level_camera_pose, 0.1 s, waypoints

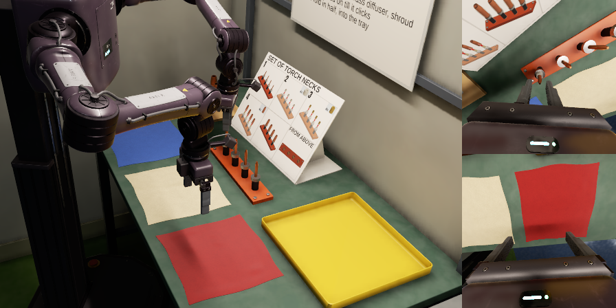R -61 809 1053, 0 100 0, 41 0 -91, 110. L 16 843 1476, 0 100 1, -18 1 -98, 28. Base. Camera 970, 2 54 84, 100 -3 0
R485702513500600500541500409110 L504711619500600501482501402028 B500500500

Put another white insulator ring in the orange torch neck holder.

L501703627499600500481500402028 B501500500
